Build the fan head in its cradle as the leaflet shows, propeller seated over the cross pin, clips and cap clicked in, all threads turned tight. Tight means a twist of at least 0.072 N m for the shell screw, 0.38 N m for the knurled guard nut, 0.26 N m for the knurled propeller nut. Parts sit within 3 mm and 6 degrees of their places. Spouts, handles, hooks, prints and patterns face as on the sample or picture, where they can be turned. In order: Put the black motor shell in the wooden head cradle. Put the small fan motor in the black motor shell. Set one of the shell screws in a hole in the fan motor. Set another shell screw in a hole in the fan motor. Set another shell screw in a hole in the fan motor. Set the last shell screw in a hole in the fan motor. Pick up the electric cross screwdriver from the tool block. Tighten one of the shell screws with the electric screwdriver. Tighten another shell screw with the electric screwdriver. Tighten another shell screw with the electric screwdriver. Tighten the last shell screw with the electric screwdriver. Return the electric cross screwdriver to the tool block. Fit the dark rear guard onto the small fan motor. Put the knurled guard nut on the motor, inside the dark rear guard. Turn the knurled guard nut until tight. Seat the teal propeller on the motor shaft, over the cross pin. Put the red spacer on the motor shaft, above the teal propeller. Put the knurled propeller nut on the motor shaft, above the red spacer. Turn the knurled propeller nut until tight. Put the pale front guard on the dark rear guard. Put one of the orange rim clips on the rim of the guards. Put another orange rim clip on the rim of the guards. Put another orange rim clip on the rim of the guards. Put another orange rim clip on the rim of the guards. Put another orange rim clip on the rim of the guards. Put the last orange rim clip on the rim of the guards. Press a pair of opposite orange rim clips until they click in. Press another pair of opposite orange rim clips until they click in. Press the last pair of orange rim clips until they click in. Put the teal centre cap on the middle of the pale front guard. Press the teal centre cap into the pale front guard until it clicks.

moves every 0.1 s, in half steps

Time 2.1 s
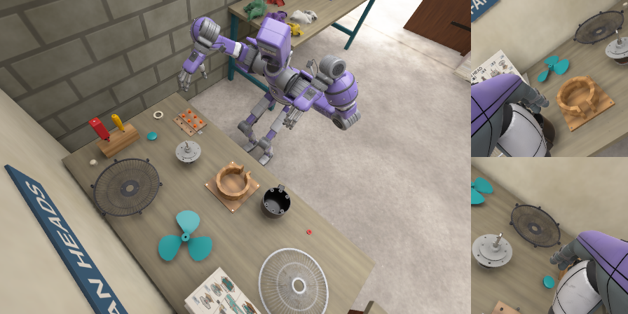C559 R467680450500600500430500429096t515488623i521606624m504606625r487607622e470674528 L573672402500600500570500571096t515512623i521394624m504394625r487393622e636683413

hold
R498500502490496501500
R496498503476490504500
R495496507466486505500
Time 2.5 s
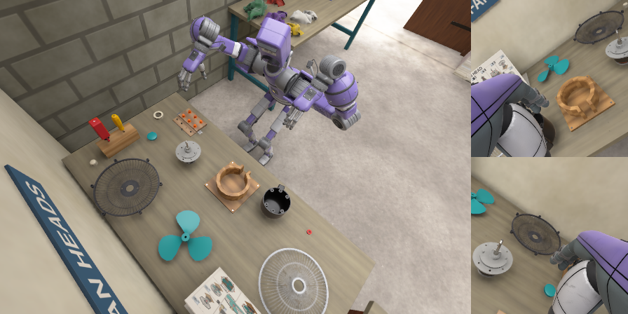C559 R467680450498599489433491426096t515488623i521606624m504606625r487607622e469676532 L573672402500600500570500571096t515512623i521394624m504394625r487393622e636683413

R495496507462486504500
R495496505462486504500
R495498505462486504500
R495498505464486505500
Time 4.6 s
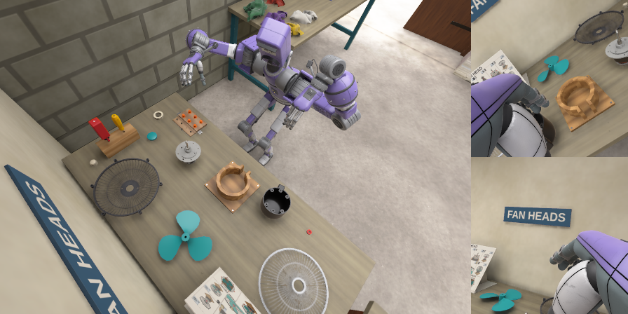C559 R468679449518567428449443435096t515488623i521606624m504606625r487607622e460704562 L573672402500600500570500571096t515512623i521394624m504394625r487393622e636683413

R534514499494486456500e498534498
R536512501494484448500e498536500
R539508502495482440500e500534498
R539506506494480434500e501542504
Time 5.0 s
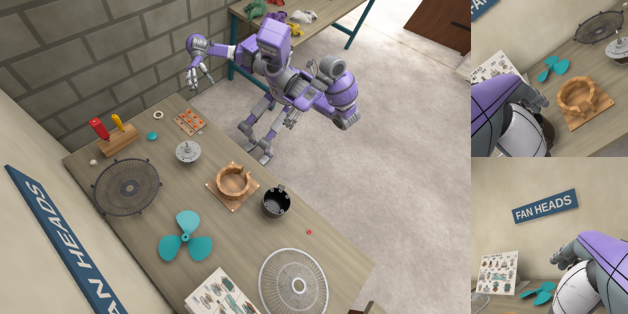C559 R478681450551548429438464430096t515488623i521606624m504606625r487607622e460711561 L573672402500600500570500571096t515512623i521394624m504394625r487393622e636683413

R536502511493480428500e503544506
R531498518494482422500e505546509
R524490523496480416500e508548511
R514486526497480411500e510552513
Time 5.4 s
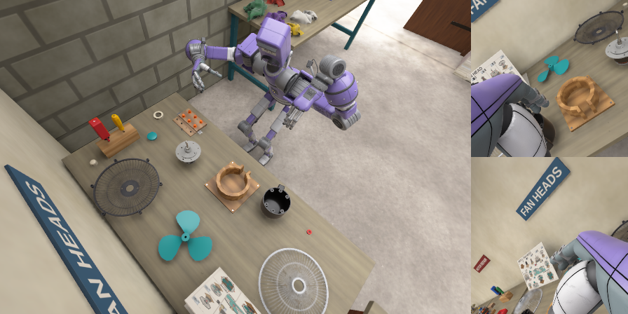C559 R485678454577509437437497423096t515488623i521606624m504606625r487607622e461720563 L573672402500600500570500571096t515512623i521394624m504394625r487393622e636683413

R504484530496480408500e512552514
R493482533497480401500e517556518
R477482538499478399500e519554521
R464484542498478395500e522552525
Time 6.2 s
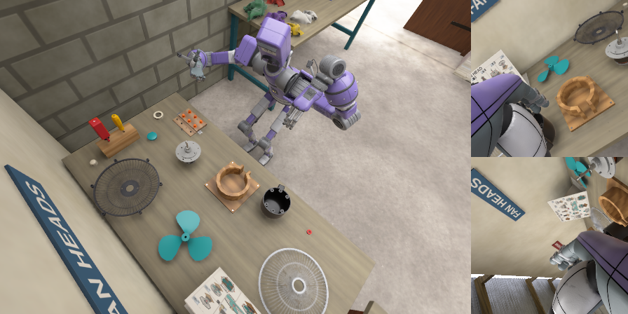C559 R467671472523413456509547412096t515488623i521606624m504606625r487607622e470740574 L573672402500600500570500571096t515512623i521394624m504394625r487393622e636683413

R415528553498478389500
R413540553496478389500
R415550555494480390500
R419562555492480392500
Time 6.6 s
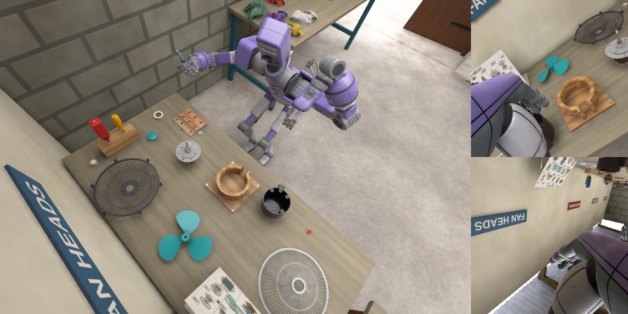C559 R447680483460419457550520416096t515488623i521606624m504606625r487607622e479748583 L573672402500600500570500571096t515512623i521394624m504394625r487393622e636683413

R423572556492480390500
R431576555490482394500
R443580553489486397500
R451584554487488397500
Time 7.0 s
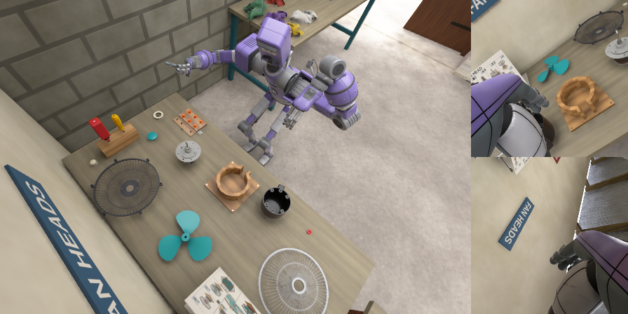C559 R432697494419464454557471423096t515488623i521606624m504606625r487607622e488749594 L573672402500600500570500571096t515512623i521394624m504394625r487393622e636683413

R465582552486490403500
R475580550484492407500
R485574547485494413500
R492572544485496415500e536478541
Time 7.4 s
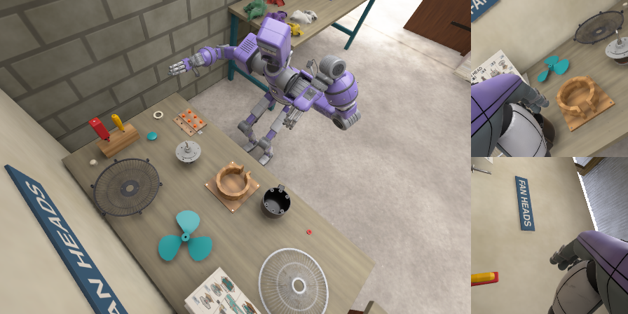C559 R427715504415514450529433431096t515488623i521606624m504606625r487607622e497746604 L573672402500600500570500571096t515512623i521394624m504394625r487393622e636683413

R500566540486496419500e534478535
R508562537487498423500e533476533
R513554534485500427500e531472532
R517548530486502433500
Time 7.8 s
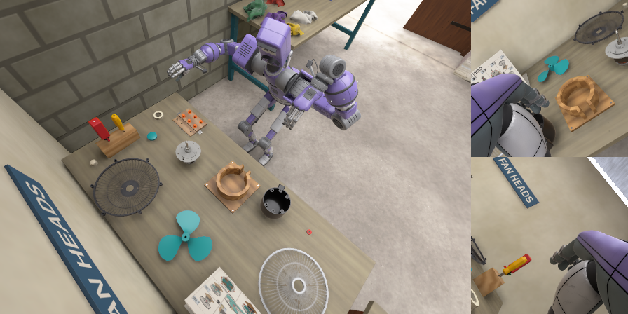C559 R430729511433551445490421439096t515488623i521606624m504606625r487607622e504740611 L573672402500600500570500571096t515512623i521394624m504394625r487393622e636683413

R518542526489502437500
R517536522492502445500e517468522
R519530519493504451500e515466520
R519526517492504457500
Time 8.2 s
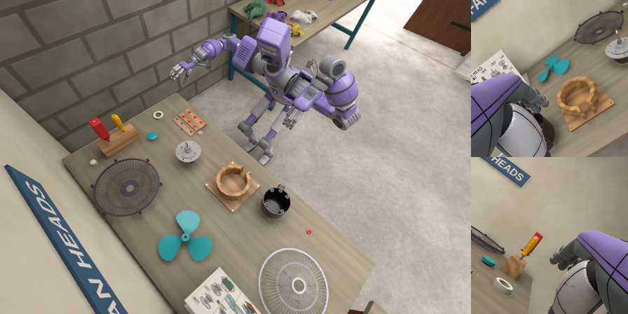C559 R434737516455569443459427445096t515488623i521606624m504606625r487607622e508734616 L573672402500600500570500571096t515512623i521394624m504394625r487393622e636683413

R520522515492504461500
R516518512495504466500e510480511
R515512508496502472500e505480507
R511510504497502478500e503484506
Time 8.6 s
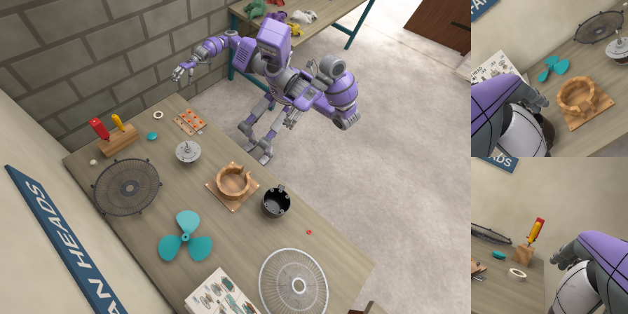C559 R438740518471575440442436449096t515488623i521606624m504606625r487607622e510730618 L573672402500600500570500571096t515512623i521394624m504394625r487393622e636683413

R509506505498502484500e505488505
R507504503499502490500
R502502502
hold
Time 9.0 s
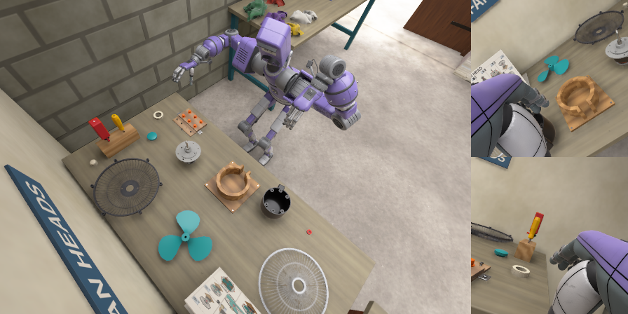C559 R439741518475576440438440450096t515488623i521606624m504606625r487607622e511729619 L573672402500600500570500571096t515512623i521394624m504394625r487393622e636683413

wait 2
Li500499500
Lt500505498i500494497m500497498r500499500
Lt499512494i500488494m500490494r500494497
Lt499518489i500479486m500482489r500490494
Lt502520485i500479484m500482487r500481487
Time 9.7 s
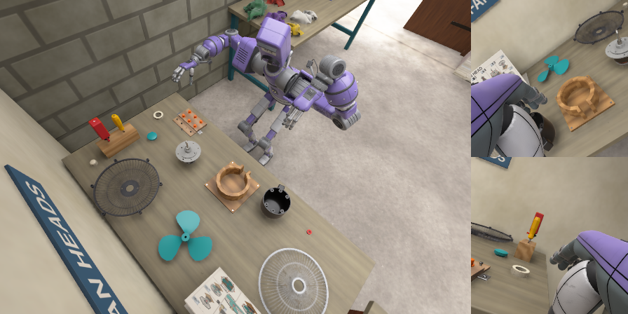C559 R439741518474576440438440450096t515488623i521606624m504606625r487607622e511729619 L573672402500600500570500571096t514523618i521384620m504384620r487388619e636683413

Lt499512490m500489492r500486489
Lt500506494m500492493
Lt500502497r500493494
Lr500495496
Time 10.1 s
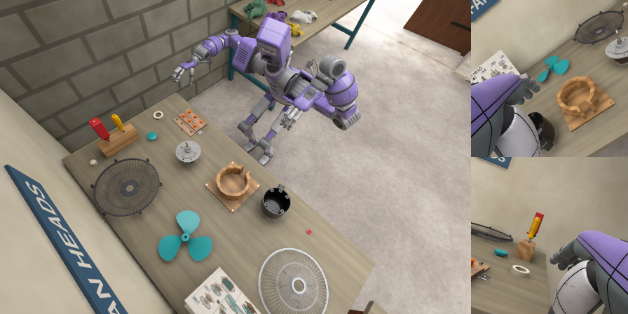C559 R439741518474576440438440450096t515488623i521606624m504606625r487607622e511729619 L573672402500600500570500571096t515536607i521371607m504370609r487373607e636683413

R502496502504498497500 L499492496498502502500t500497503i500503503m500503503r500500501
R505480505508494489500 L495470482494510511500t500495504i500503502m500503502e489500496
R509470507514490484500 L490452461489520520500t499500500i500500501m500501501r500501501e480508489
R516472510521486491500 L483458430485526524500t500498501i500502501m500501500r500501501e484518486
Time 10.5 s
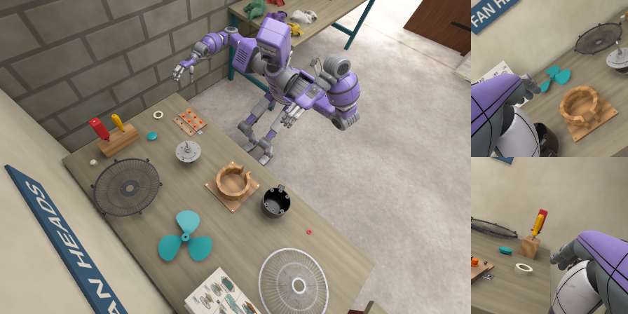C559 R440738520482580443436446445096t515488623i521606624m504606625r487607622e509724619 L572667398493600496575508566096t515533609i521373609m504372610r487372608e634683412

R518484510527482502500 L476476407483526525500t500488507i500508504m500505502r500501500
R518492510530480510500 L474496393483526523500t500499502i500502502m500502502
R517496508528482512500 L473512389483524521500t500494504i500504503m500502501
R513502506526482514500 L475528388486522516500t500506496i500496498m500498499
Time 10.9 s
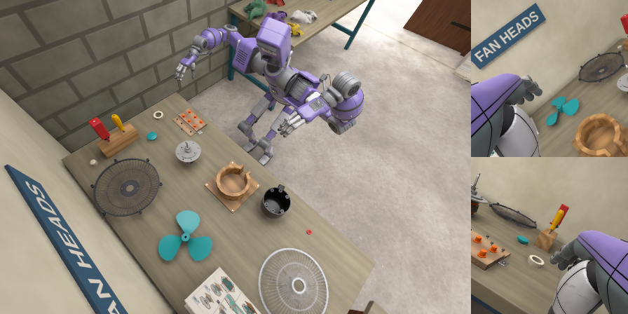C559 R444736522484589458446456428096t515488623i521606624m504606625r487607622e506721619 L566665378476596488583527549096t515529613i521376612m504375612r487373608e632688410

R509504503524486513500 L481540390488520512500t500504498m500499500
R504504501515492508500 L484554393489518508500i500497498
R502502500 L489566401492516503500t500502499
L494578408495514497500
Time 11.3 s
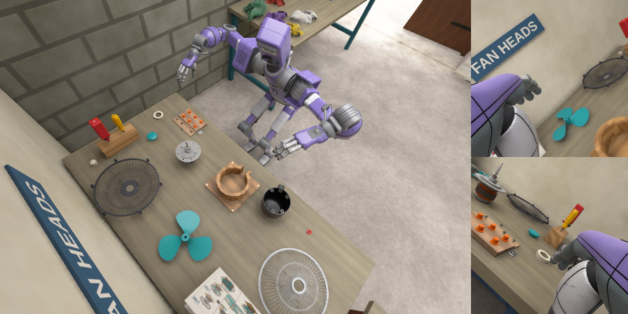C559 R445737523481592467454462420096t515488623i521606624m504606625r487607622e505720618 L563673358469594486586534537096t515532611i521374610m504374612r487373608e629693407

L496584416497512492500
L497590426499508490500e474510492
Re503494504 L497598438502506486500
L498606448505504481500
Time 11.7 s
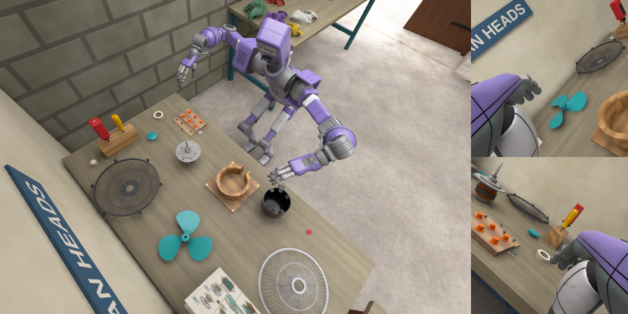C559 R445737523481592467454462420096t515488623i521606624m504606625r487607622e505720618 L562693340474596488591528529096t515533610i521374610m504374612r487373608e623696405

L494610460507502479500
L496614470510500474500
L497606478512500472500
L496590488512500474500
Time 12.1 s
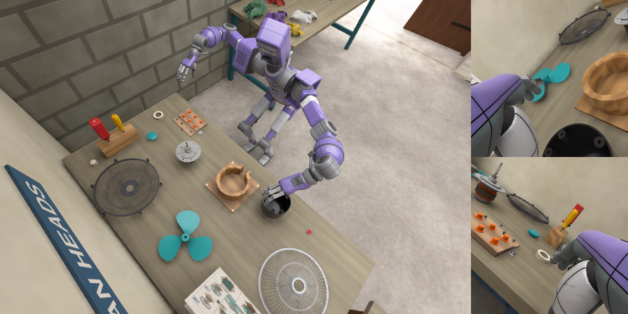C559 R445737523481592467454462420096t515488623i521606624m504606625r487607622e505720618 L562713334488599494595513529096t515533610i521374610m504374612r487373608e614699403

L495564495509498480500
L498534498504498489500
hold
hold
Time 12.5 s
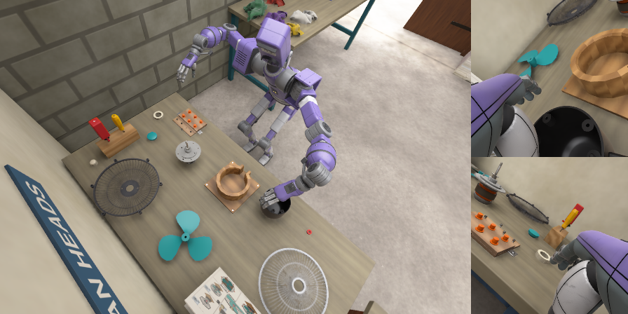C559 R445737523481592467454462420096t515488623i521606624m504606625r487607622e505720618 L562725333500600500595500530096t515533610i521374610m504374612r487373608e610700402

hold
hold
L497518496
L495536495
L495544497
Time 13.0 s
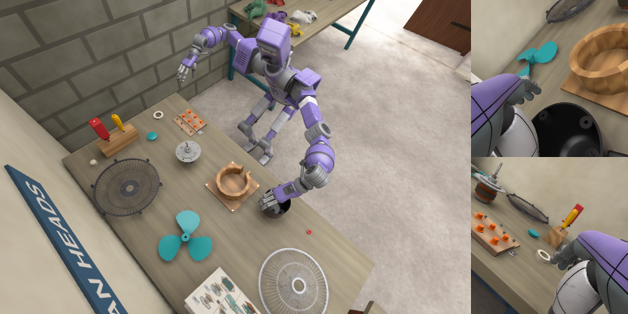C559 R445737523481592467454462420096t515488623i521606624m504606625r487607622e505720618 L561729333500600500595500530096t515533610i521374610m504374612r487373608e610702402

L498540500
L500534500
L500528500
hold
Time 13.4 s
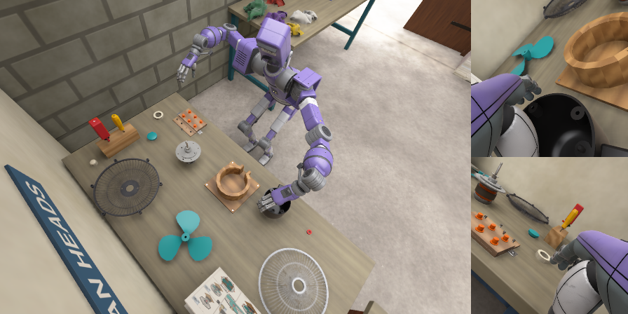C559 R445737523481592467454462420096t515488623i521606624m504606625r487607622e505720618 L561735333500600500595500530096t515533610i521374610m504374612r487373608e613707402

L500506500
hold
Li500502502m500503502r500502502
Li500504504m500505504r500504504
Li500505504m500505504r500504504
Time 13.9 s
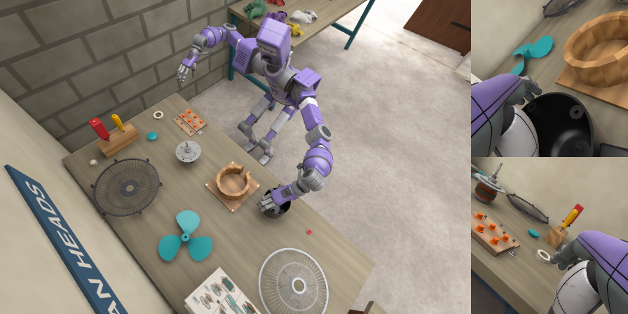C559 R445737523481592467454462420096t515488623i521606624m504606625r487607622e505720618 L561736333500600500595500530096t515534609i521376612m504376614r487375610e613707402

Li500506504m500505504r500505504
Li500506504m500505504r500506504
Li500505504m500505504r500506504
Li500504503m500505503r500505504
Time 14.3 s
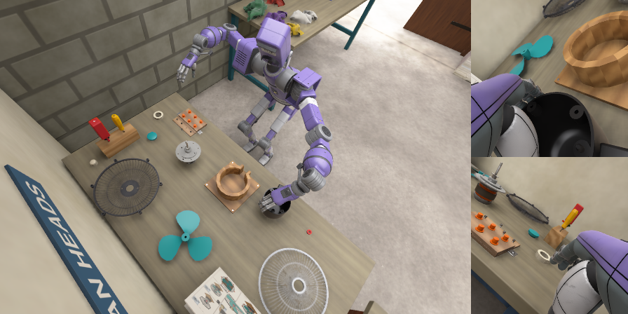C559 R445737523481592467454462420096t515488623i521606624m504606625r487607622e505720618 L561736333500600500595500530096t515534610i521383617m504383619r488382615e613707402

Li500505503m500506503r500505503
Li500506503m500506503r500506503
Li500504502m500505503r500506503
Li500499500m500504503r500505503
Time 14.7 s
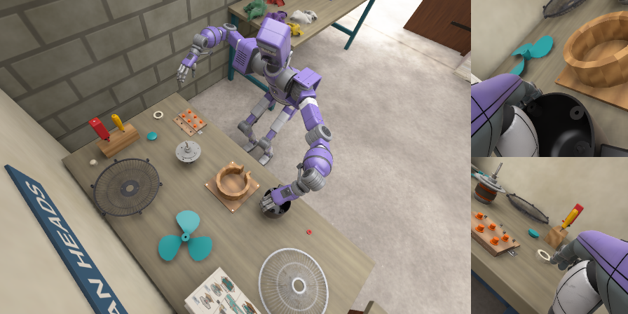C559 R445737523481592467454462420096t515488623i521606624m504606625r487607622e505720618 L561736333500600500595500530096t515534609i521387620m504389623r488389619e613707402

Lm500505503r500504502
Lt500493504i500505502m500502500r500503502
Lm500501499
L502500500t500493505i500507502m500502499r500502501
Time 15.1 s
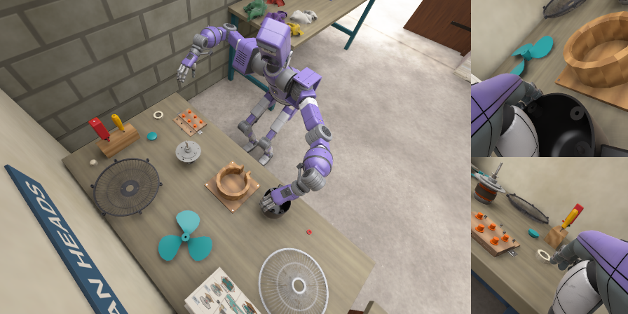C559 R445737523481592467454462420096t515488623i521606624m504606625r487607622e505720618 L561736333500600500595500530096t515533610i521388620m504390623r488393622e613707402

L500486500i500505502
L500472498m500503501
L500462500i500505502m500504501r500502500
L500466502
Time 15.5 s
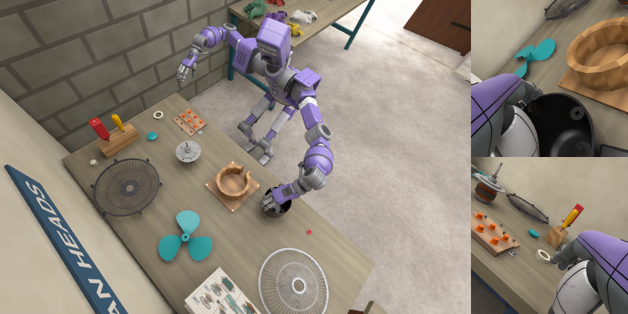C559 R445737523481592467454462420096t515488623i521606624m504606625r487607622e505720618 L561731333500600500595500530096t516528614i521387620m504389623r488393621e611704402

L500478500t498498501i499508503m501506501
Li499508503r500504501
Lt498497501i499509503m501507501r500505501
hold
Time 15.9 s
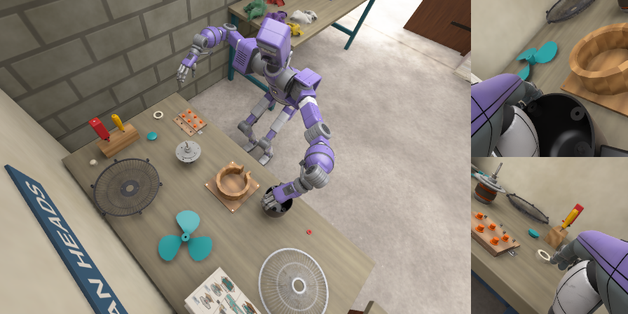C559 R445737523481592467454462420096t515488623i521606624m504606625r487607622e505720618 L561729333500600500595500530096t516527614i521389621m504390623r487394621e610703402

L498494502t498497502i499510504m500508502
L489470510502504500500
L475442520502508500500t497496502i499512504m501509502r501505502
Re500502500 L451426536500512500500e467454507
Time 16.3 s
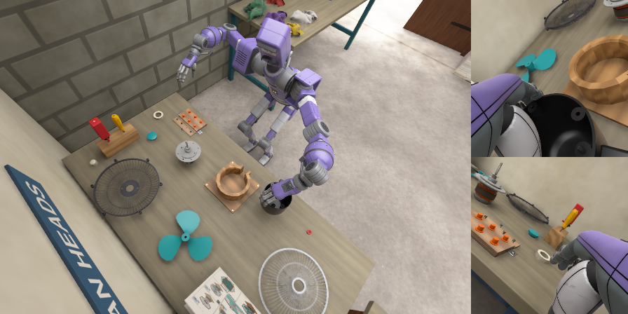C559 R445737523481592467454462420096t515488623i521606624m504606625r487607622e505720618 L559723334500600501596500528096t516526615i521388621m504390624r487394621e607699402

L433428550500516498500t496495501i499514504m501509501r501506502e469458507
L418440559502518498500
L414456559502518500500t495495502i499515505m501511502
L404470559502520500500
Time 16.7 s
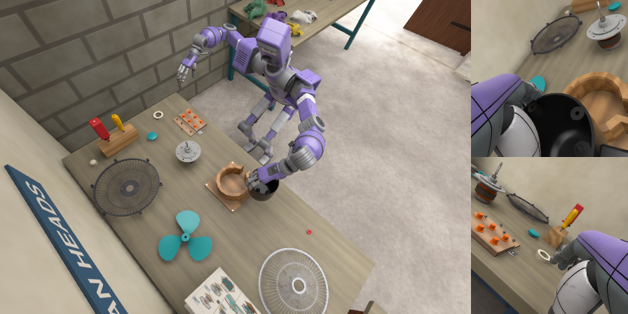C559 R445737523481592467454462420096t515488623i521606624m504606625r487607622e505720618 L543711345501600501599499516096t516525616i521389621m504390624r488393622e599693404

L401486557502520500500t495494503i499517505m501512502r501507502
L395500556502520500500
L400512549500518500500t495492502i499519505m501513501r501508502
L415524541500516500500
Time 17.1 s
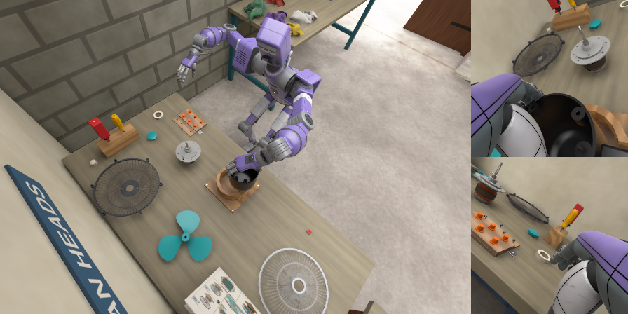C559 R445737523481592467454462420096t515488623i521606624m504606625r487607622e505720618 L521710358502600501600498501096t516524617i521389621m504390624r488394622e587692406

L436530532500512500500t495491503i499519505r501508502
L466520517
L489508506
Li499519505m501514502r501509502
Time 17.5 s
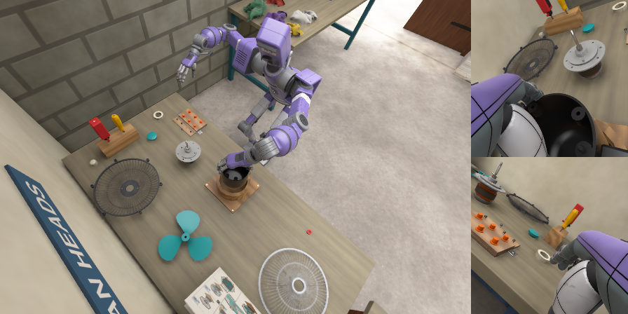C559 R445737523481592467454462420096t515488623i521606624m504606625r487607622e505720618 L514714361502600501600498497096t516525617i522390621m504390624r488394622e582694407

hold
L500502500502502500500
L500516498
L497532496502502500500
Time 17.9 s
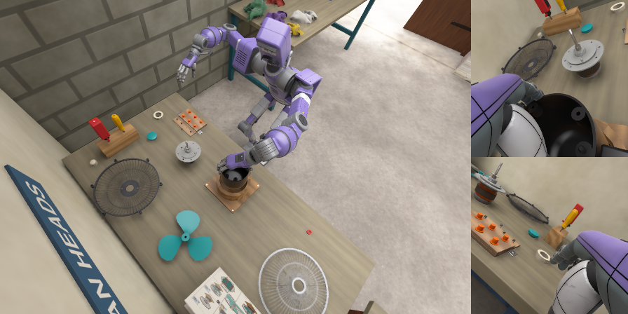C559 R445737523481592467454462420096t515488623i521606624m504606625r487607622e505720618 L514716361502600502600498496096t516525617i522390621m504390624r488394622e581694407

L499552496
L500560500e526536484
L502558500
L502550500
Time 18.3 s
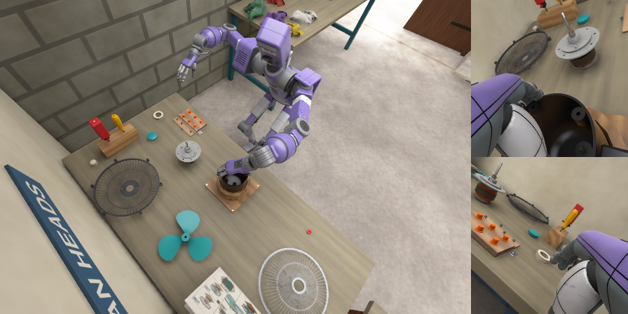C559 R445737523481592467454462420096t515488623i521606624m504606625r487607622e505720618 L514728360502600502600498496096t516525617i522390621m504390624r488394622e585701405

L500538500
L500528500
L500512500t496490503i498519505r501510502
hold
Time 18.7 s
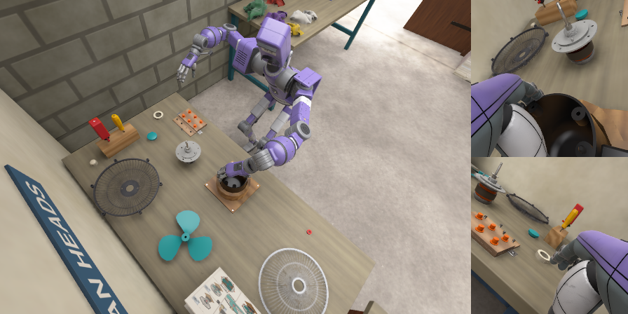C559 R445737523481592467454462420096t515488623i521606624m504606625r487607622e505720618 L514732360502600502600498496096t516525617i521390621m504390624r488394622e587705404

hold
L500502500t496491504i499515504m501510502r501507502
Lt497498501i500505502m500503501r500502501
Lt499500500i500499500m500499500r500499500
Lt500500499i500498499m500499499r500499499
Lt497501498i500499499m500499498r500498499
Lt498502498i500500499m500498498r500498499
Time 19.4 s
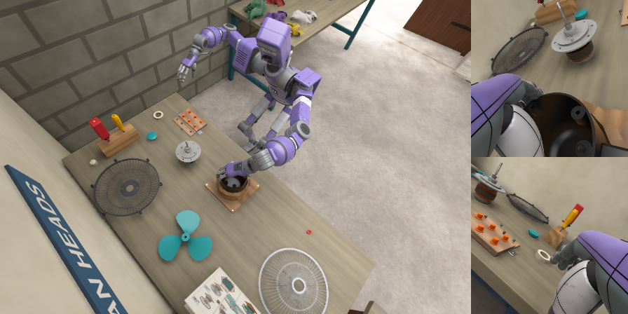C559 R445737523481592467454462420096t515488623i521606624m504606625r487607622e505720618 L514732360502600502600498496096t517527615i522386619m504388623r488392621e587705404

Lt497504497i500496497m500493495r500495497
Lt498505495i499491493m500489491r500486490
Lt498504496i499492494m500491493r500488491
Lt500501498i499496497m500496497r500491494
